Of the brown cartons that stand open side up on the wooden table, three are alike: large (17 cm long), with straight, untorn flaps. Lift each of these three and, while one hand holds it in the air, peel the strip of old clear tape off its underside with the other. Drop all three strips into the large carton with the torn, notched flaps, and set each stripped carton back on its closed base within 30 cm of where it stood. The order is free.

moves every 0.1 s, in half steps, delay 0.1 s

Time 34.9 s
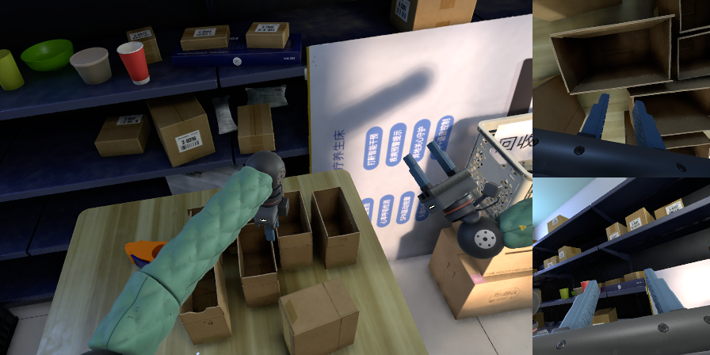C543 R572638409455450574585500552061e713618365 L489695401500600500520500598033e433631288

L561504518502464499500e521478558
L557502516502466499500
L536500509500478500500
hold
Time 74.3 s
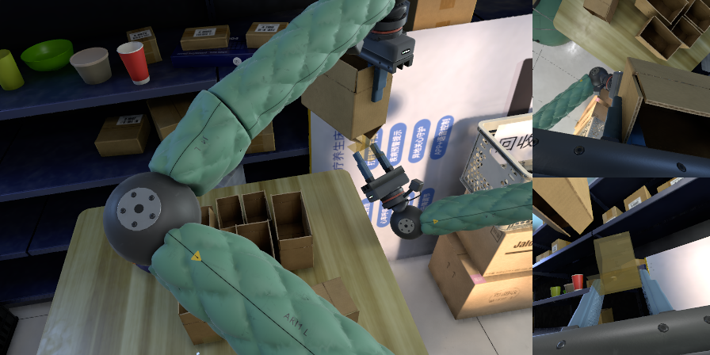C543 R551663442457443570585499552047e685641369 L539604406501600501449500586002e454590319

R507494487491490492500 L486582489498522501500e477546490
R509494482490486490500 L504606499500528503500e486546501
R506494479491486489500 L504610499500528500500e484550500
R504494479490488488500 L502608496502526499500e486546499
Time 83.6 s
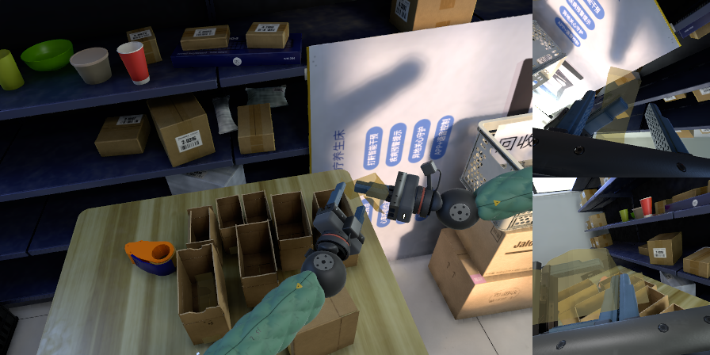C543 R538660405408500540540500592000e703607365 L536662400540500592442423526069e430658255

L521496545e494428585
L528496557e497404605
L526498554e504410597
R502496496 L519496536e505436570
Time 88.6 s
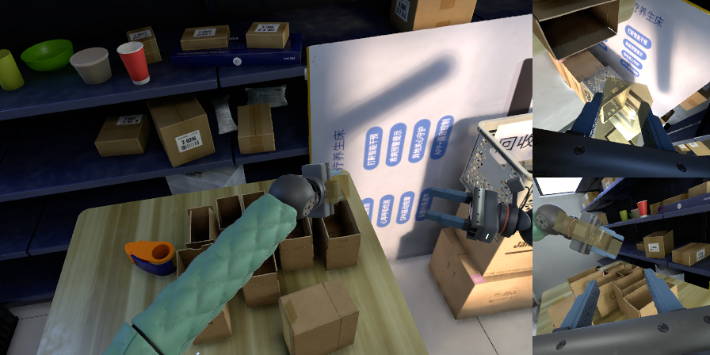C543 R575660389408500540540500592061e738604354 L528660407552557564501425566048e429634268

L475490485480518529500
L474490487480518529500
L476490486480518529500
L476490486480518529500
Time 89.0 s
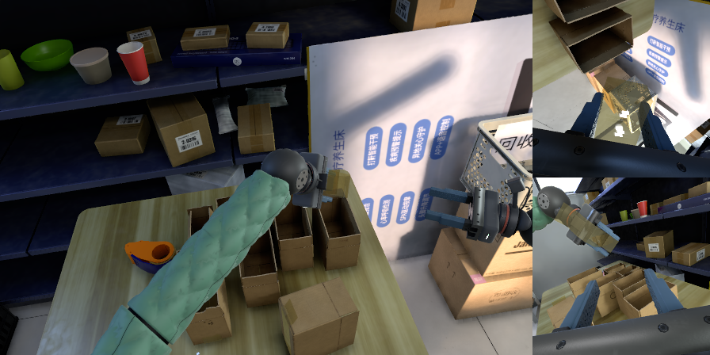C543 R575660389408500540540500592061e738604354 L522659404545577546527440575048e430633275

L472490484480516529500
L473490483481516528500
L472490484481518528500
R502496496 L472488484481518528500
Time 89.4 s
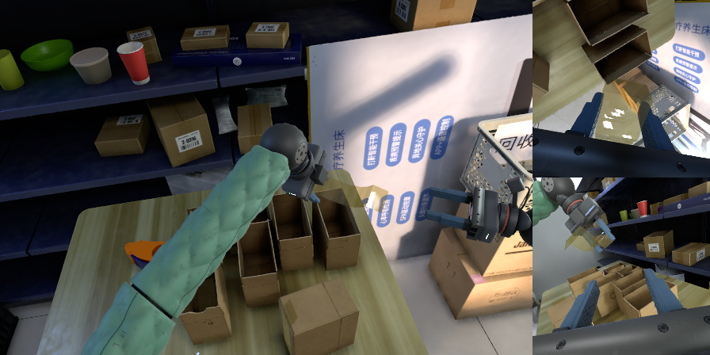C543 R575660389408500540540500592061e738604354 L517658402534589531545456578048e431631280

L467488485481518528500
L462490485483518524500
L456492484485518523500
L448492483486520521500
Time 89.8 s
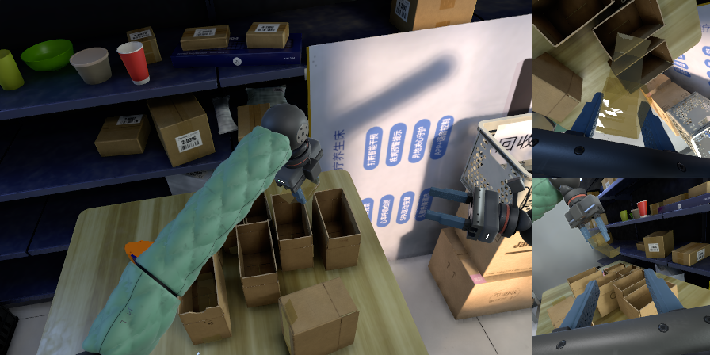C543 R575660389408500540540500592061e738604354 L510656399519597515562476575048e432630287

L441492484488522520500
L434494482491522518500
L428494481493522513500
L421494482494522512500
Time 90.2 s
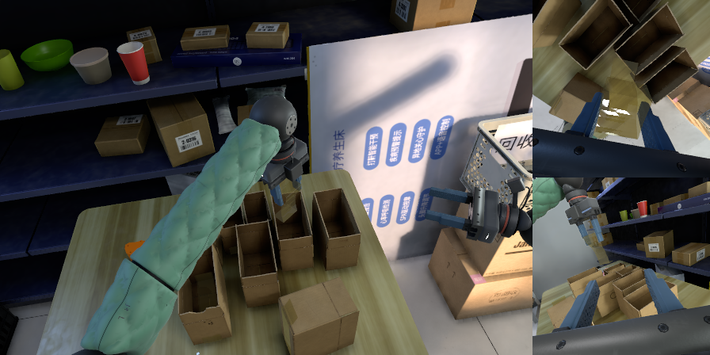C543 R575660389408500540540500592061e738604354 L497656396507600504575492565048e432630286

L415496481495524509500
L407500480498524507500
L400500481498524504500
L398500479500524503500
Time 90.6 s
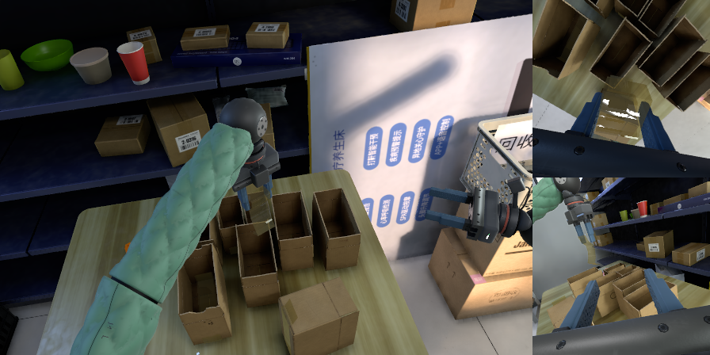C543 R575660389408500540540500592061e738604354 L479656392501600500586499552048e431631279

L394500480501526502500
Re494508505 L390502478501526502500e495512465
L394502480500526500500e497514474
L391500480500526500500
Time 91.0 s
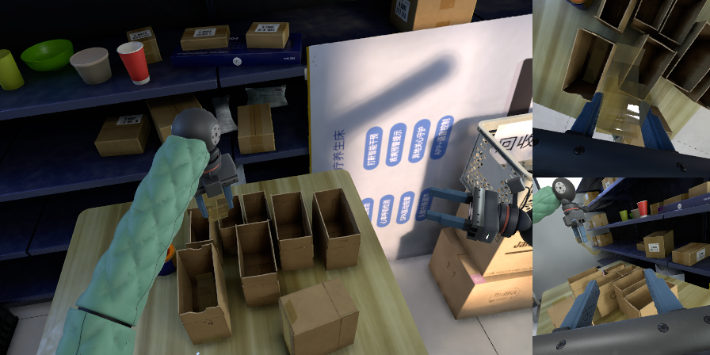C543 R575660389408500540540500592061e738604354 L453657388500600500594500533048e429634267

L400502481501524502500
L437500486501516502500
hold
hold
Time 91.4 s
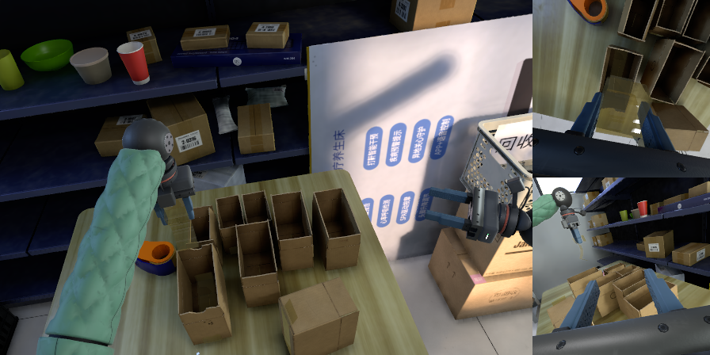C543 R575660389408500540540500592061e739604354 L436658385501600500598499520048e428634263

hold
hold
hold
hold
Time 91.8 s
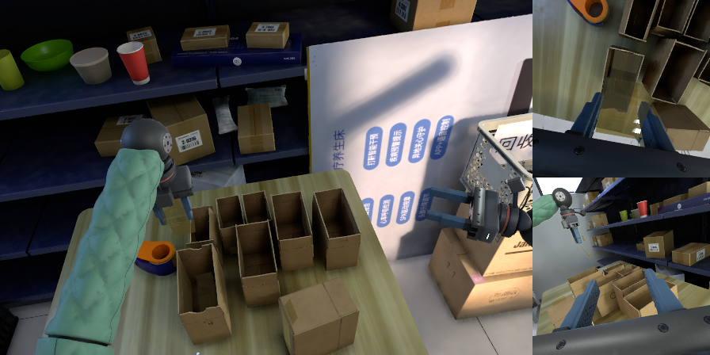C543 R575660389408500540540500592061e739604354 L436658385500600500598500519048e428634263

L503496497
L504496499
hold
hold
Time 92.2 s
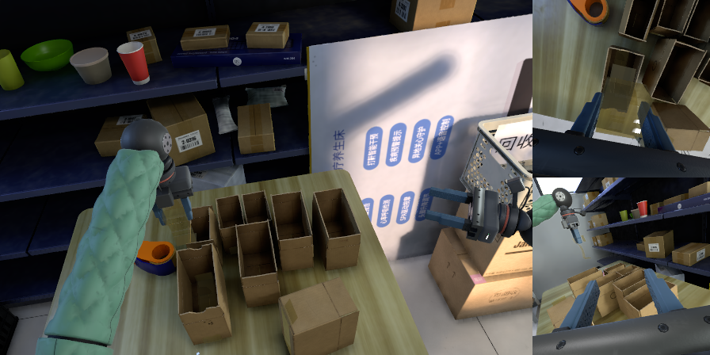C543 R575660389408500540540500592061e739604354 L436658385500600500598500519048e428634263

hold
L506524482
L508554468
L507568461e499510464
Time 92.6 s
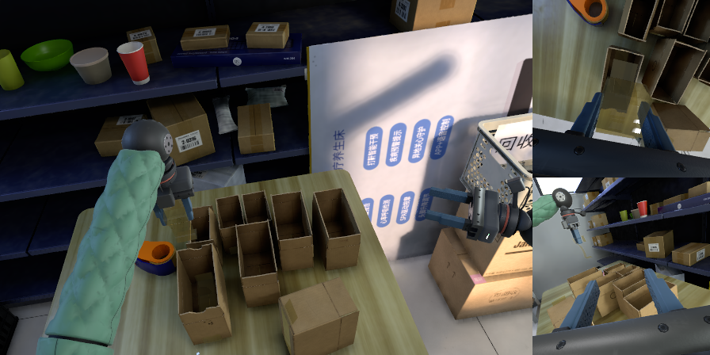C543 R575660389408500540540500592061e739604354 L437660385500600500598500519048e428634261

L507566464e500514472
L508566468e500508477
L507566477e500502484
L505566483
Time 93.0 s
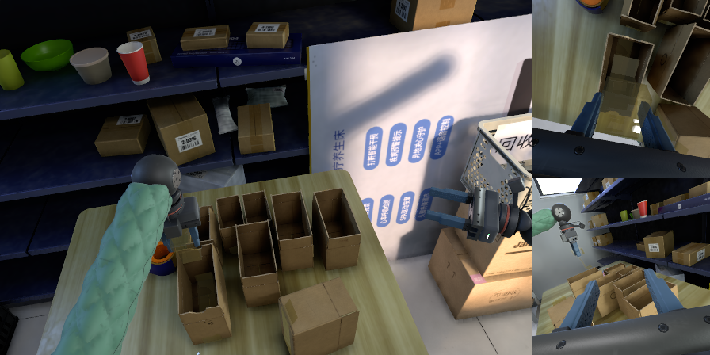C543 R575660389408500540540500592061e739604354 L438677377500600500598500519048e428637251

L504568489
L502566493
L502568496
L502568499
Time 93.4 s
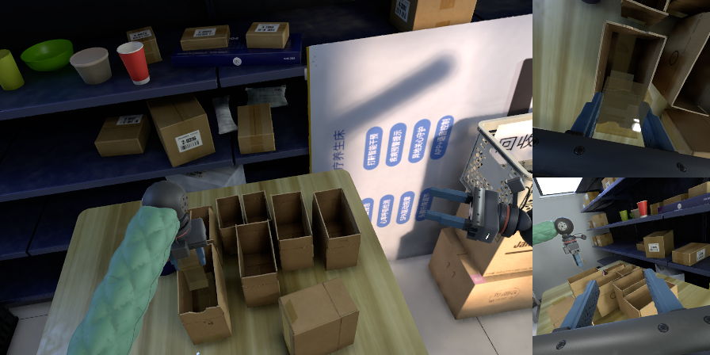C543 R575660389408500540540500592061e739604354 L439690375500600500598500519048e428637249

L502562499500500500514e501504520
L502536499
hold
L502496496
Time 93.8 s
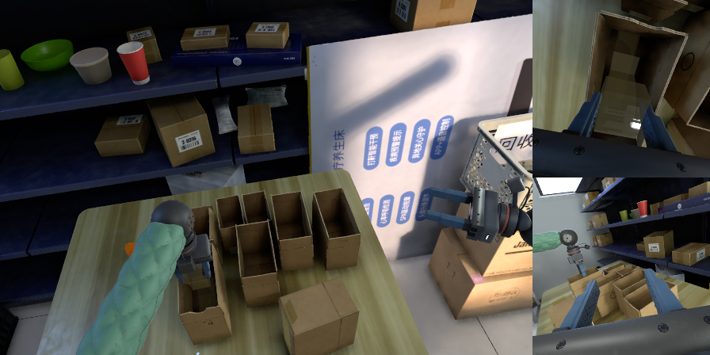C543 R575660389408500540540500592061e739604354 L438703376501600500598500519062e428637249

hold
hold
hold
hold
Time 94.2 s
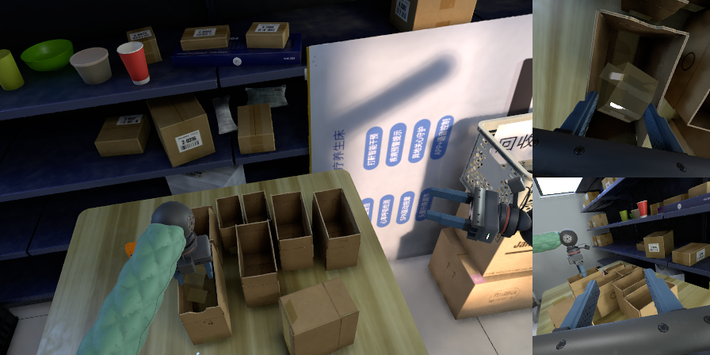C543 R575660389408500540540500592061e739604354 L439703375500600500598500519062e428637249

hold
R503498497
hold
hold
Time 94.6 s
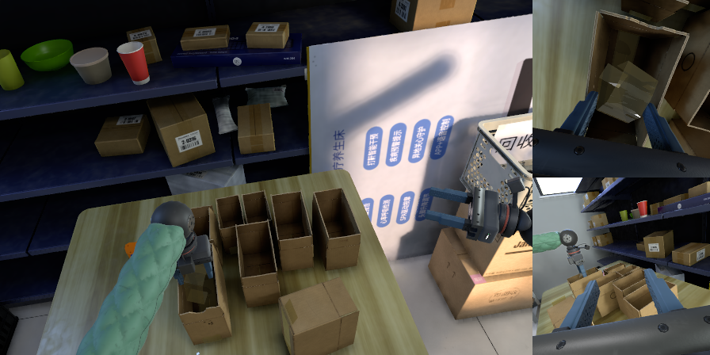C543 R575660389408500540540500592061e739604354 L439703375500600500598500519062e428637249

hold
L502462499
L502426499
L503408497
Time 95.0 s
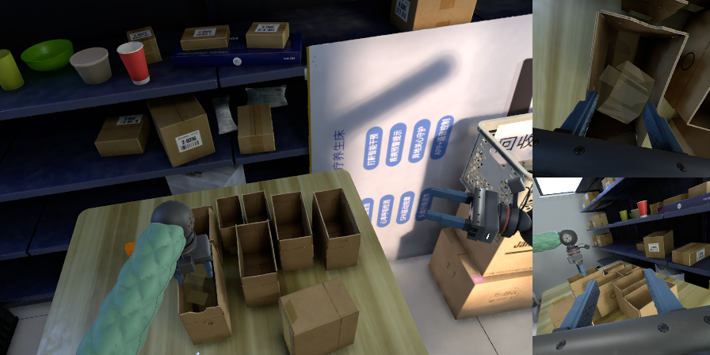C543 R575660389408500540540500592061e739605354 L438698376500600500598500519062e428637249

L503408497
L503408497e500502516
R502498499 L502414499e499504518
L502444499
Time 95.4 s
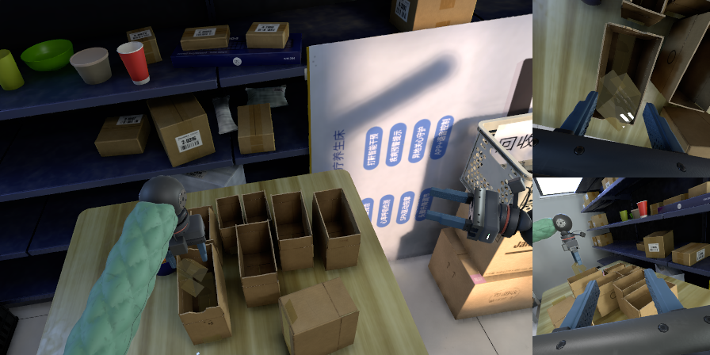C543 R575660389408500540540500592061e739605354 L439680375500600500598500519062e428637249

L502478499
hold
hold
hold
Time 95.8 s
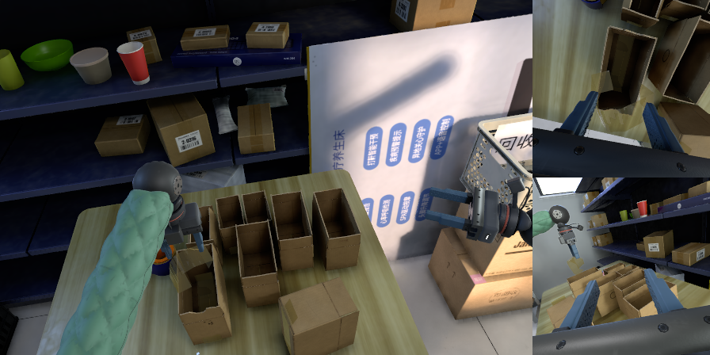C543 R575660389408500540540500592061e739605354 L438675376500600500598500519062e428637250

L502496496
hold
hold
hold
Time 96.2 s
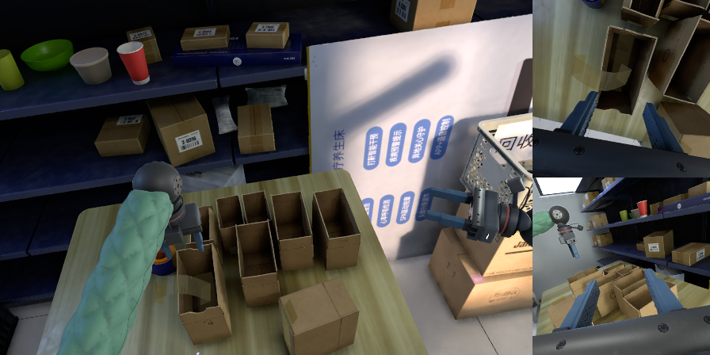C543 R575660389408500540540500592061e739605354 L438675375500600500598500519062e428637250

hold
hold
hold
hold
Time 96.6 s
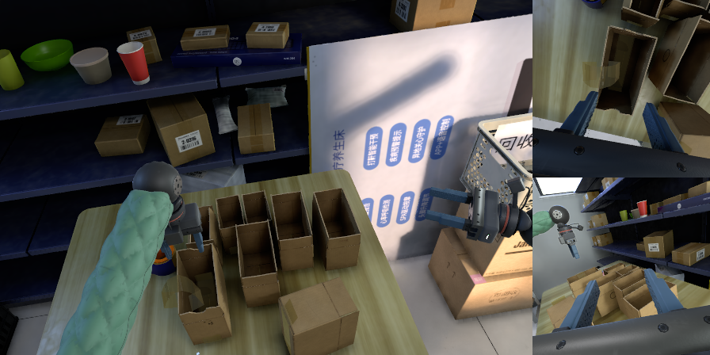C543 R575660389408500540540500592061e739605354 L438675375500600500598500519062e428637250

hold
hold
hold
hold
